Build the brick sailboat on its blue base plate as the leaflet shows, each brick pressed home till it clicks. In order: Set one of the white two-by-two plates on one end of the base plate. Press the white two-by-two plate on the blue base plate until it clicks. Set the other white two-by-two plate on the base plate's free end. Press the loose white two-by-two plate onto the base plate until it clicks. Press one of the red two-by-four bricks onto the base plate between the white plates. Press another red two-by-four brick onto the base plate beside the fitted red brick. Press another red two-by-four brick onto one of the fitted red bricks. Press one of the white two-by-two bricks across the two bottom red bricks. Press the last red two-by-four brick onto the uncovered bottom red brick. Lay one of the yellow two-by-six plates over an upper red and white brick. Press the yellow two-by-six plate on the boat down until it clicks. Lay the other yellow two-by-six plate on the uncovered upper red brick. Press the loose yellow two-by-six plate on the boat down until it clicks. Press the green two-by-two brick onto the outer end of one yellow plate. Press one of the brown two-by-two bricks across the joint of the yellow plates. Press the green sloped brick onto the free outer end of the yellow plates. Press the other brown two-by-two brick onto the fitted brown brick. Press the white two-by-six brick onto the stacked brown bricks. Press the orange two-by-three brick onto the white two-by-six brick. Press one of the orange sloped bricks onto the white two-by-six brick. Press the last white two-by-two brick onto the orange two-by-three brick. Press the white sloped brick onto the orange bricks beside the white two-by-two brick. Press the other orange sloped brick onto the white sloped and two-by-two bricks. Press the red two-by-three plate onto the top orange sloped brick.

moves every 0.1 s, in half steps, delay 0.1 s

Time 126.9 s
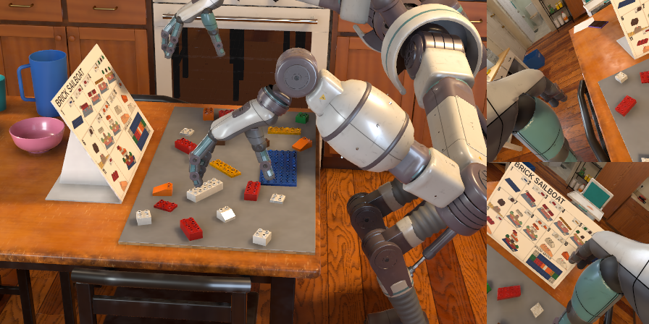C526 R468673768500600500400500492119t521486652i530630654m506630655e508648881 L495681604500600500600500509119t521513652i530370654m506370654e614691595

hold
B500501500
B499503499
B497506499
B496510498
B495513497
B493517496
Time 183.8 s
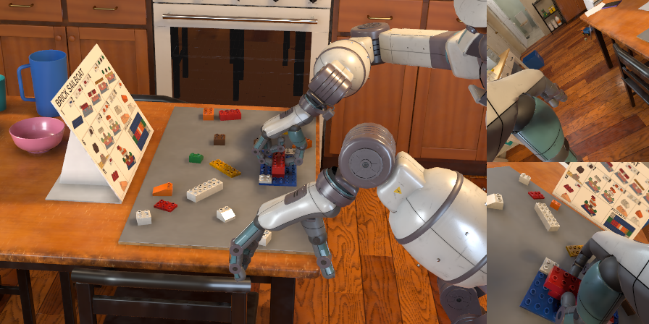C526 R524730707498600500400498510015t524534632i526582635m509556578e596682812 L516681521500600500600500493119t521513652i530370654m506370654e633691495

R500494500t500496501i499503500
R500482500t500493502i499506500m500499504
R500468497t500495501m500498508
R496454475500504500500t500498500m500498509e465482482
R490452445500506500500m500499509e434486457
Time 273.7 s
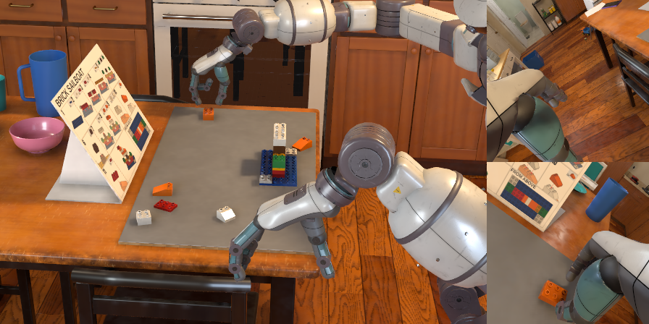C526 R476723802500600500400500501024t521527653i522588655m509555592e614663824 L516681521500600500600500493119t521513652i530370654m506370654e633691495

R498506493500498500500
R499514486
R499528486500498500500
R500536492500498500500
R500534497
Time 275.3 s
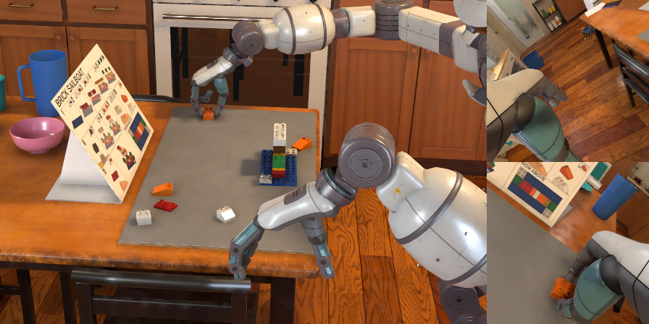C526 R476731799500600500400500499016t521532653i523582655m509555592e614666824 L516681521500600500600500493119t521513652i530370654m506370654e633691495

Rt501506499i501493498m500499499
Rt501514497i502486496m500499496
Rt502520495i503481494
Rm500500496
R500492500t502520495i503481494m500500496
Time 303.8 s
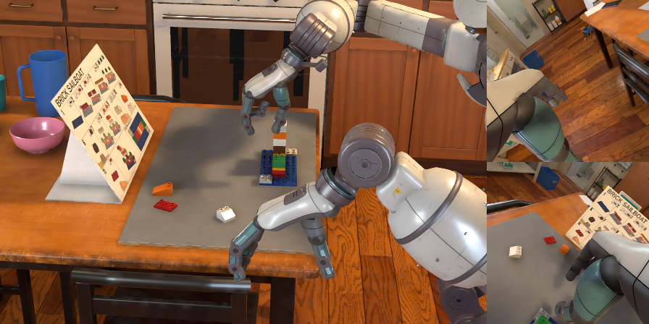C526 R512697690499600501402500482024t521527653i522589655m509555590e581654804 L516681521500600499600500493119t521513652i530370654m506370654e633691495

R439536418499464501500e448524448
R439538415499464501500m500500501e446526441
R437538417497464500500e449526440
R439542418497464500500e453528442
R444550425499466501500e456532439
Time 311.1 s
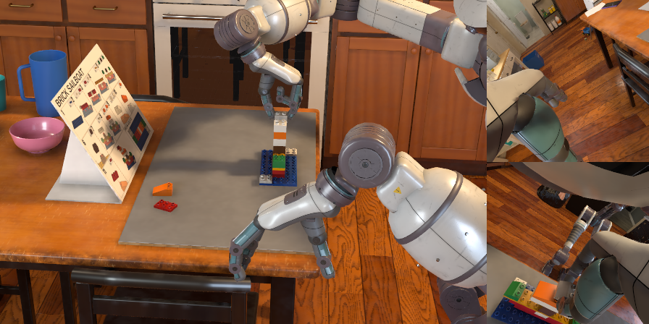C526 R526697716501600501599499490013t521534653i524579655m509555579e572642794 L516681521500600500600500493119t521513652i530370654m506370654e633691495

R500508497
R500506500
R500506500
hold
hold
R499504499500498500500
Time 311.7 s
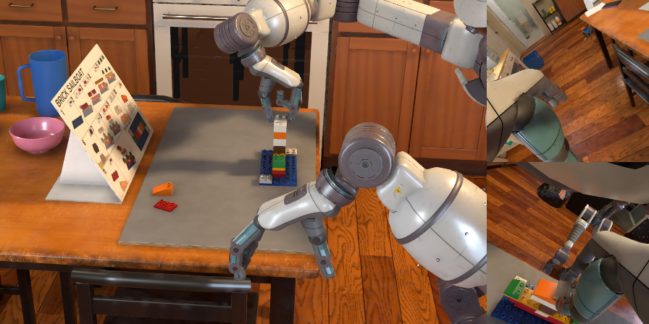C526 R526698716501600500599499490013t523534653i524579655m509555579e572643794 L517681521499600500600500493119t521513652i530370654m506370654e633691495

R497504497500496500500
R497506497500496500500
hold
hold
R500504500500498500500
hold
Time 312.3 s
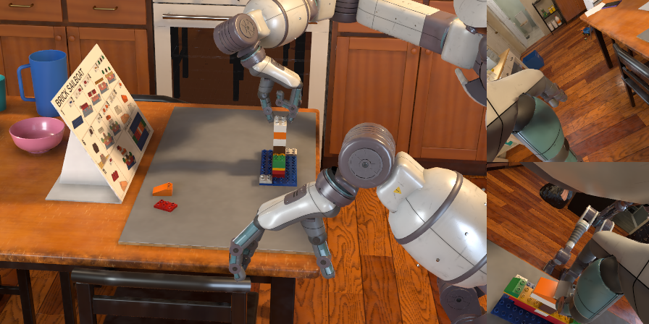C526 R525698715500600500600500492013t523534653i524579655m509555579e571643793 L517681521500600500600500493119t521513652i530370654m506370654e633691495

hold
R500506500
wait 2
R500510500t502523493i503479493e500498500
R500516500t502525492i503477492e499502499
R500520500i503476492e499502499
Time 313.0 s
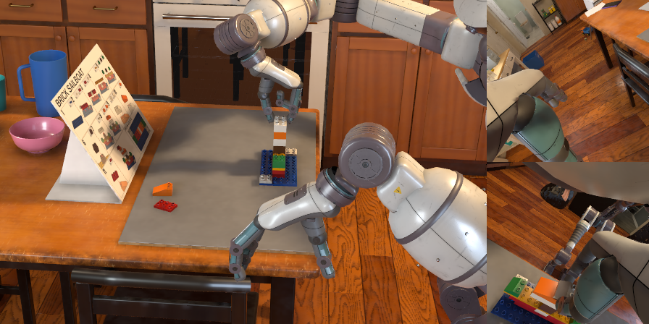C526 R525699715500600500600500493013t523534653i524579655m509555579e571643793 L517681521499600500600500493119t521513652i530370654m506370654e633691495

R500522500e497506497
R500524500
R500526500t501525493
R500526500
hold
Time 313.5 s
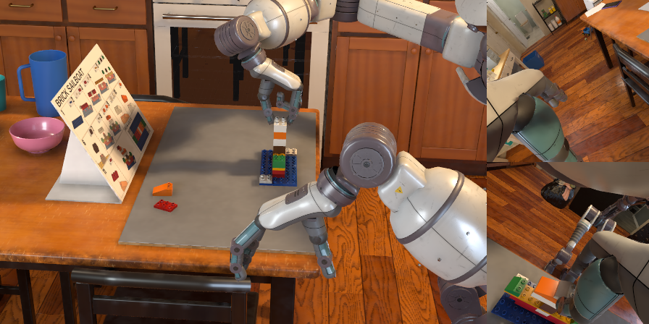C526 R526700715500600500600500493013t522533653i523579654m509555579e571643793 L517681521499600500600501493119t521513652i530370654m506370654e633691495

hold
R499520499t501513497i502488497
R499514499500498497500t500501500i500499500
R499508499t500499500i500501500
R499504499
R500498500t500499500i500500499
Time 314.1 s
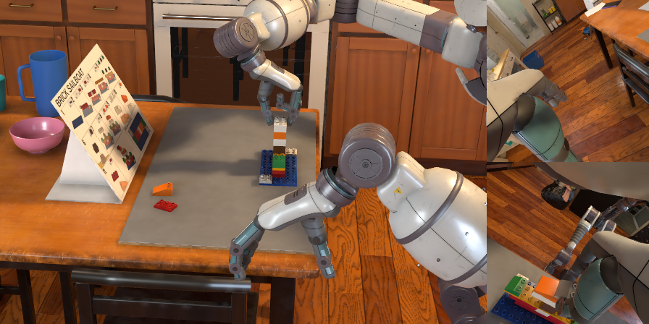C526 R526700715501600501600499494016t522532653i523581655m509555579e571643793 L516681521500600500600500493119t521513652i530370654m506370654e633691495

R500492500i500500499
R500482500t500495500i499504500m500500501
R499466499t500494500i499508500m500499507
R496440499500504500500t499496500e501468496
R487424494500508500500t499500500i499504500m500500507e497462492
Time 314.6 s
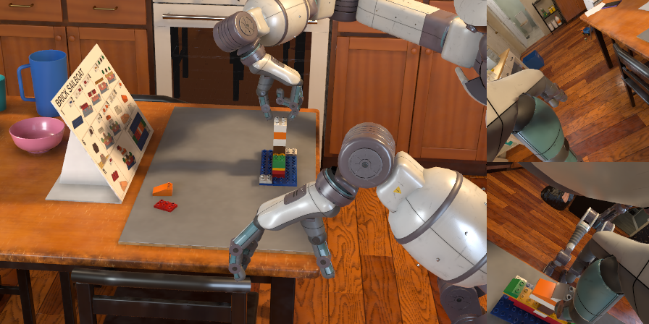C526 R525695715501600500600499494023t522527653i522586654m509555582e571642793 L516681521500600500600500493119t521513652i530370654m506370654e633691495

R458442481500524500500m500500507e487474475
R426482469500542500500m500500507e471490463
R407520462500552500500i500499500m500500503e464506459
R403540461500554500500m500500503e464518459 Le500502500
R406548461499554501500e467526462
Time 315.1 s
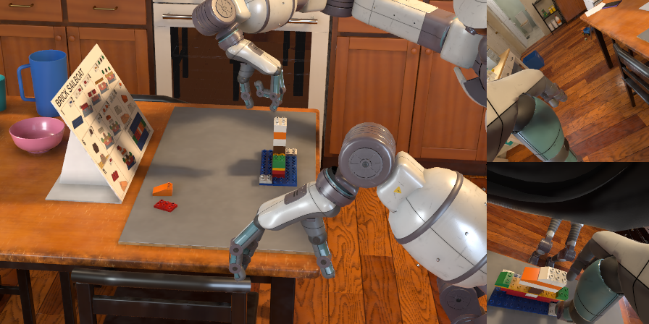C526 R510688709502600500593499464024t521527653i522589654m509554591e567637786 L516681521500600500600500493119t521513652i530370654m506370654e633691495

R406544461499554504500e470518462
R407548460500554503500e471522460
R404548460500552503500e471524458
R404550460500552503500e471530458
R406550461499554504500e475524462
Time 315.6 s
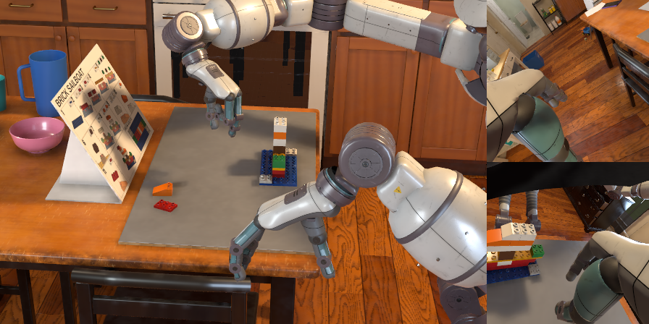C526 R486699698502600500567499426023t521527653i522588654m509554593e558642774 L516681521500600499600500493119t521513652i530370654m506370654e633691495

R406550461499554504500e475526459
R406546461499554504500e475524456
R407548460500554503500e473528452
R406550461500554503500e480524453
R412552464500550506500e478526453
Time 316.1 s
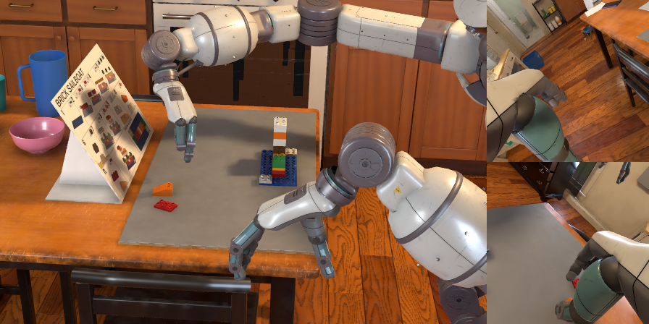C526 R463711688502600500526499403023t521527653i522588654m509554593e550649761 L516681522500600499600500493119t521513652i530370654m506370654e633691495

R423554469500544506500e484524458
R452550478499528504500
R474540490500514503500
R491524498500506503500
hold
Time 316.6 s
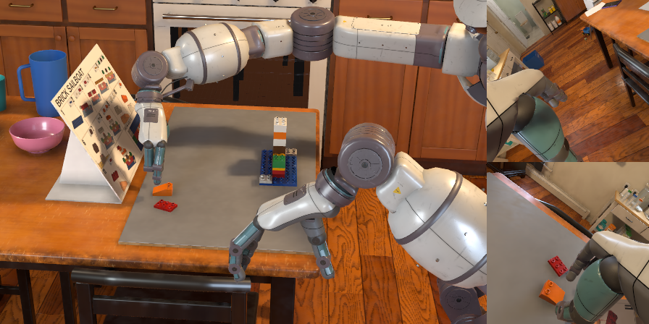C526 R449723682501600500499500400023t521527653i522588654m509554593e546655751 L516681521500600500600500493119t521513652i530370654m506370654e633691495

hold
hold
R507506498
R514514496501498501500
R514528496
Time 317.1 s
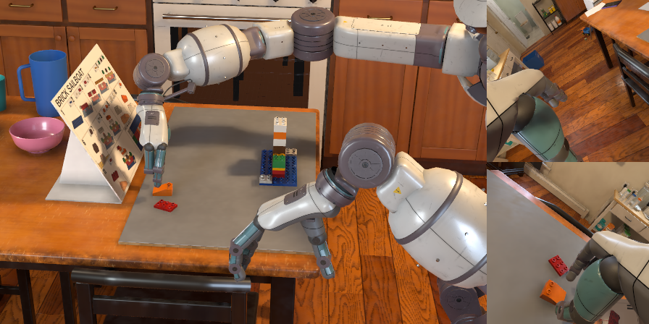C526 R450724682500600500499500400023t521527653i522588654m509554593e546656752 L516681521500600500600500493119t521513652i530370654m506370654e633691495

R510536498
R504536498
R501526499
hold
hold
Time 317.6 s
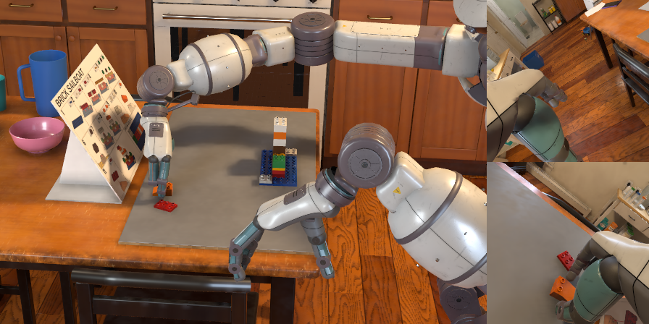C526 R451731682500600501500501400023t521527653i522588654m509554593e547660754 L516681521500600500600500493119t521513652i530370654m506370654e633691495

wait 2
Rt500501500
Rt500504500i500496500
hold
Rt500504500
Rt500504500i500496500
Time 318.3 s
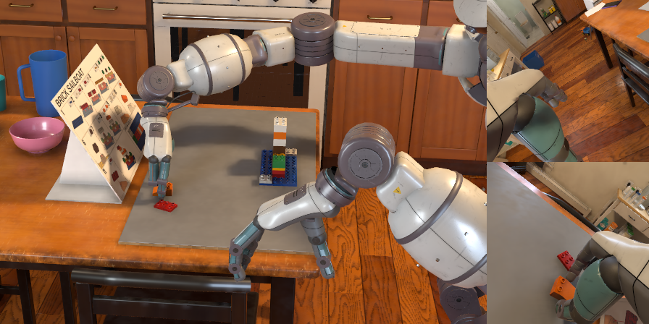C526 R451731682500600500500500400019t521530653i522586655m509554593e547660754 L516681521500600500600500493119t521513652i530370654m506370654e633691495

Ri500496500
Rt500503500
hold
Rt501509498i502491498m500500497
R500502500t501517495i502484495m500499496
R500498500t502519495i503482495
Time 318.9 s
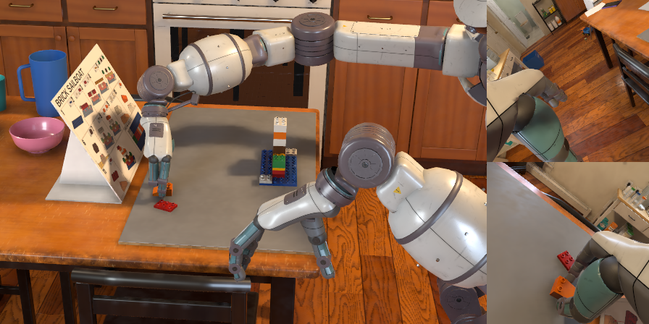C526 R451731682500600500500500400014t522534653i523582655m509554592e547660754 L516681521500600500600500493119t521513652i530370654m506370654e633691495

R500486500t502519495i503481495m500500496e501484501
R504468501500502500500m500500496
R522446509499514501500m500500496
R545434519499528501500m500500496
R567430530500544500500e560420616
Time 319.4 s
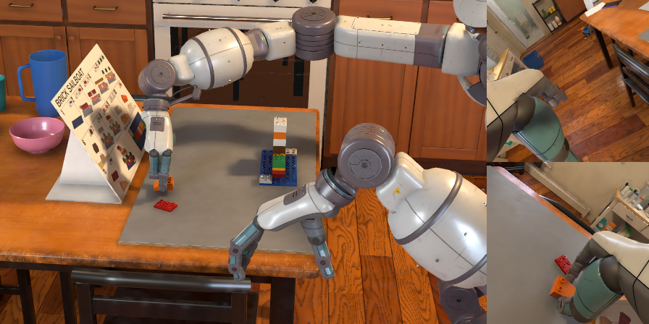C526 R453726682499600501496501400012t522535653i524581655m509554586e548655757 L516681521500600500600500493119t521513652i530370654m506370654e633691495

R585440534499554499500m500500496e577406620
R594448536499558499500e585394609 Le500500500
R597450536497560500500m500501497e588390590
R592450535497558500500e586382563
R588452531499554499500
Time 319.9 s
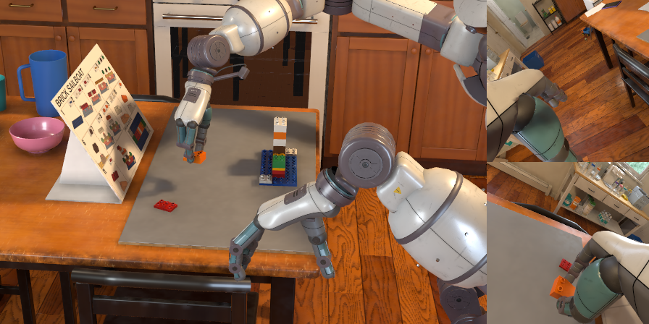C526 R473710690499600502452501412012t522535653i524581655m509554581e567630785 L516681522499600500600501493119t521513652i530370654m506370654e633692495

R584454530499552499500m500501498
R579458528500550497500e572418527
R578458530500550497500e569458540
R584456532500554497500e565500556
R590450535501560499500e563526565
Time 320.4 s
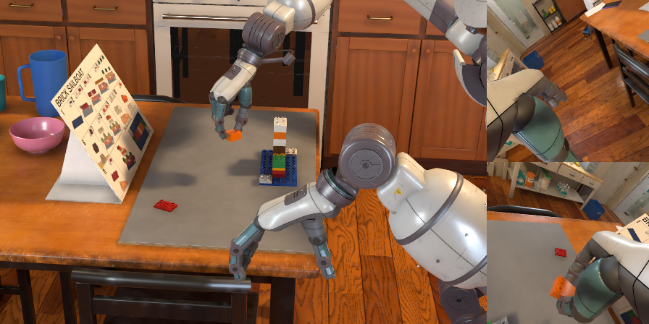C526 R495699698500600501418500443013t522535653i524581655m509556578e588607795 L517681521499600500600501493119t521513652i530370654m506370654e633692495

R591448536501562499500e554542562
R591450536501562499500e542548552
R588466534501560496500e529544540
R577488531501552496500e514544526
R545516519503532497500e494546513
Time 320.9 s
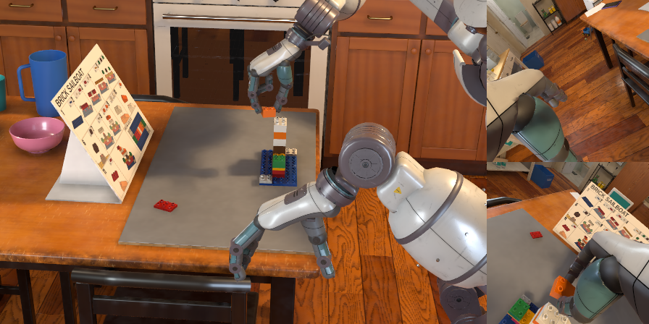C526 R518687708500600500400500493013t522535653i524581655m509556578e601617810 L517681522499600500600501493119t521513652i530370654m506370654e633692495

R516534506e484550509
R500532500e482540502
R497518500e490528505
hold
hold
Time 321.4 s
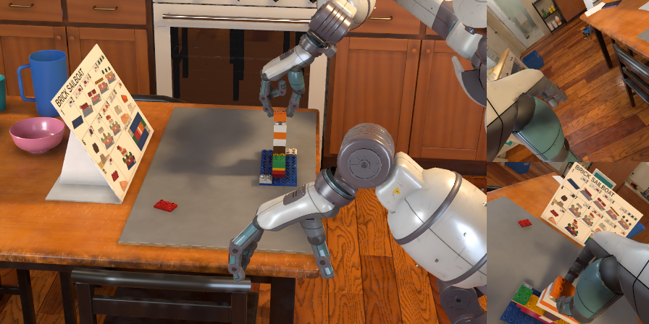C526 R524692710501600501400501507013t522535653i524581655m509556578e600627813 L516681522500600500600500493119t521513652i530370654m506370654e632691495

hold
R500502500
hold
hold
R501500499500502500500
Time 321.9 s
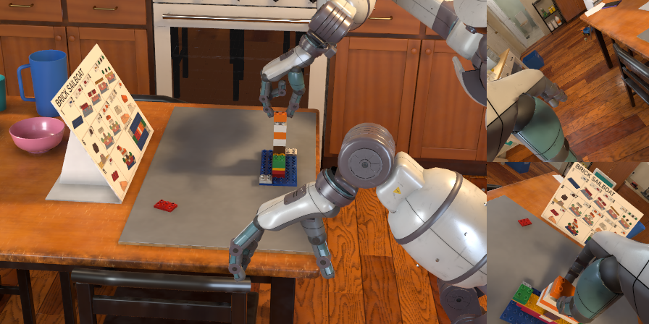C526 R524692710501600501400501507013t522535653i524581655m509556578e599627813 L516681521500600500600500493119t521513652i530370654m506370654e633691495

R503502500499506501500
R503506500500506503500t503519495
R503508500
R501506499
R500504500
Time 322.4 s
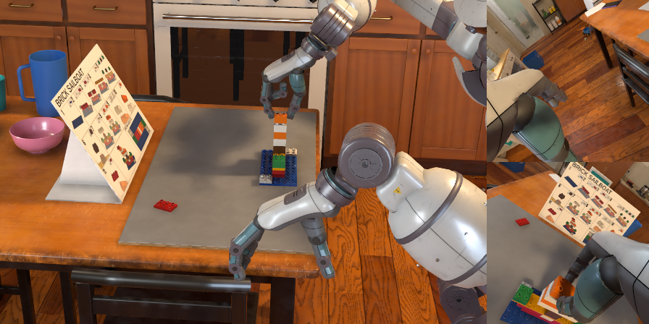C526 R525693710500600501401500510013t522535653i524581655m509556578e599628812 L516681521500600500600500493119t521513652i530370654m506370654e633691495

R500504500
hold
R500502500
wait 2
R500504500t504523493i503478492
R500508500t504524493i503477492
R499512501499500499500t504526492i503475492
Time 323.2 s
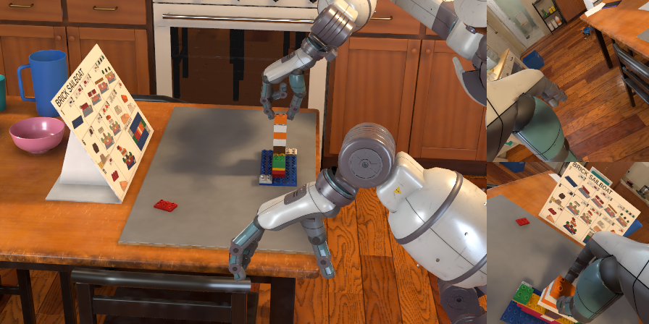C526 R525694710500600501401500510013t522535653i524581655m509556578e599628812 L516681521500600500600500493119t521513652i530370654m506370654e633691495

R500516503i504476492
R500518503
R500522503
hold
Rt502525492i504475492
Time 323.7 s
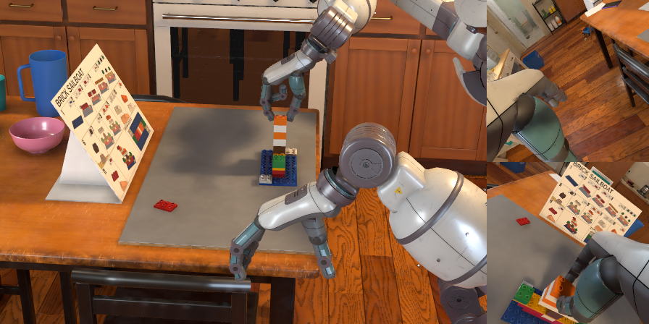C526 R525695710500600501401500510012t522535653i523581654m509556578e599629813 L517681521499600500600501493119t521513652i530370654m506370654e633691495

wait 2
R500512503t501518495i502482495
R500508503t501505499i501495499
R499506501t500499500i501500500
R500504500i500501500
R501502501t500499500
R501498501i499501500
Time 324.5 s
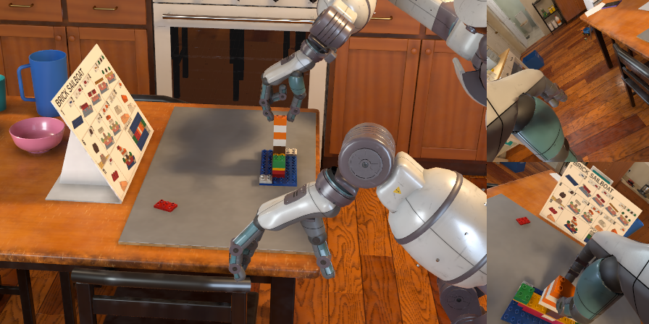C526 R525695710500600501401500510015t522533653i523583655m509556578e599629813 L516681522500600500600500493119t521513652i530370654m506370654e633691495

R500492500t500497500i500503500
R500486500t500495500i499505500m500499505
R500472500t500495500i499505500m500498509
R500464500i499503500m500498509
R500472500m499500508
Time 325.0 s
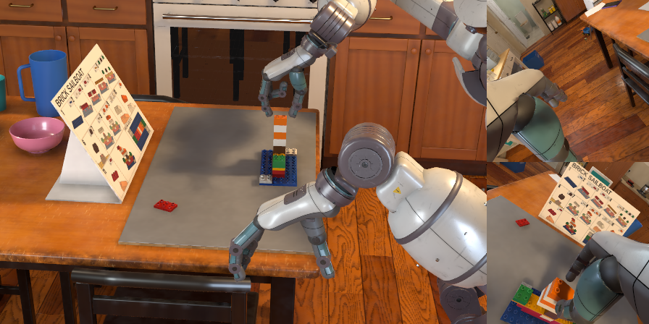C526 R525691710500600501401500510022t522528653i522588655m509554585e599628813 L516681522500600500600500493119t521513652i530370654m506370654e633691495

Rm499501506
Rm500500503
Rm500500503
hold
hold
Rt500499500i500502500m500501501
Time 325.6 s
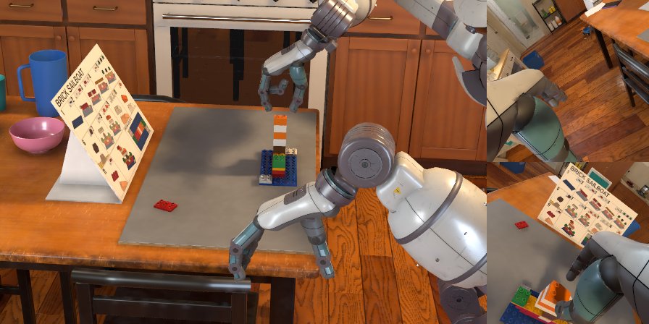C526 R525688710500600501401500510023t522528653i522589655m508554593e600627813 L516681521500600500600500493119t521513652i530370654m506370654e633691495

Rt499490502i499512502
Rt499476502i499526501
Rt500469501i499531499
Rt501469497i501528496
Rt501479497
hold
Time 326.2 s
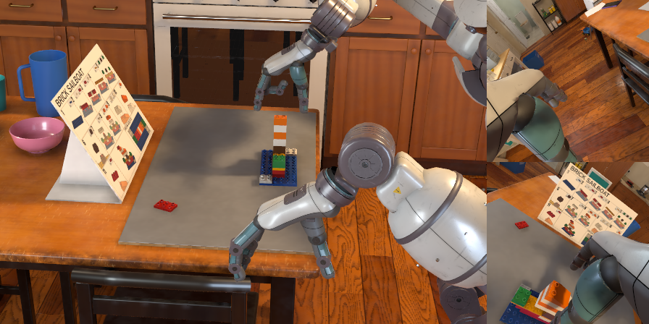C526 R525688710500600501401500510070t521497655i521621655m509554593e600627813 L516681521500600500600500493119t521513652i530370654m506370654e633691495

Ri500503499
hold
Rt500505501i500492502
R499488499t500509501i500488502
R493478496500498500500t500511501i500486502
R472478483500488500500t499511500i499488500
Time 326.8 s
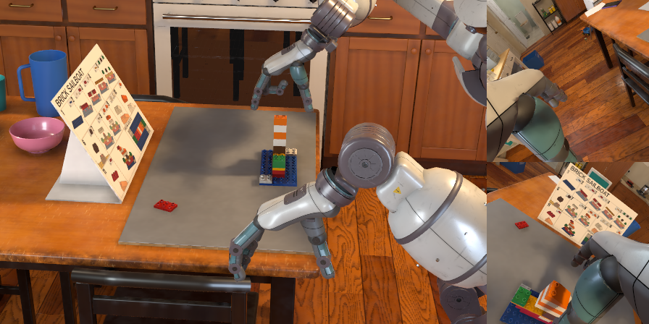C526 R525688710500600501401500510077t522491653i522622654m509554593e600627813 L516681522500600500600500493119t521513652i530370654m506370654e633691495

R449492467500474500500t499511500i499489500
R428516454500466500500t500511500i500489499
R419536449500462500500t500511500i500489493
R417546449499462501500t501510495i502489487e446524467
R417548449499460501500t501511488i502490483e447522466
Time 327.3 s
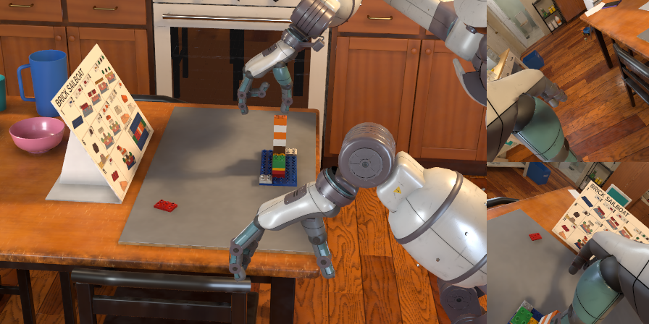C526 R512688702501600501401501488050t521508653i522603653m509554593e591628807 L516681521500600499600500493119t521513652i530370654m506370654e633691495

R419548449499460501500t502510484i503491487e447522463
R418546448499460501500i501497493e442528456
R415546448497462503500t501505491i501497498e444530455
R415548448497462503500t500506495i500498500
R417548449499460501500t500505497
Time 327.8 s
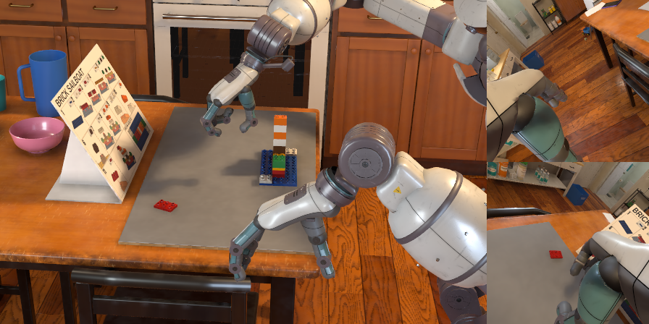C526 R490700688501600501411501455030t524522637i525591635m509554593e576634796 L516681521500600499600500493119t521513652i530370654m506370654e633691495

R418546448499460501500
R417546449497462503500
R417548449497462503500t500498501i500498499m500500499e441554428
R417550449499462501500t501502499i501496499m500500497e442560421
R419552449499462501500t500501500i500500499m500499500e441562410
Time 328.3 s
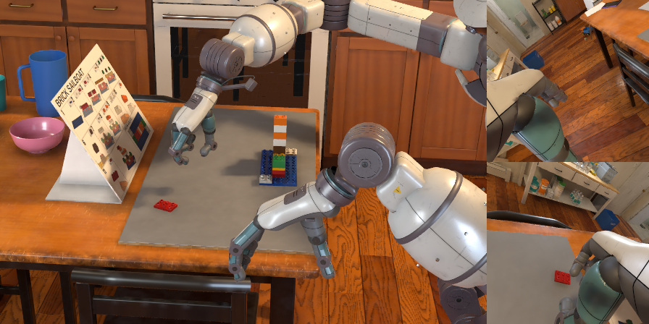C526 R469712675500600501432501427025t524526634i525589635m509555593e561646780 L516681522500600499600500493119t521513652i530370654m506370654e632691495

R431562457499468501500i500501500m500500501
R444566466500476503500
R469562480501486501500
R487542491t500500499
R497520500499498501500
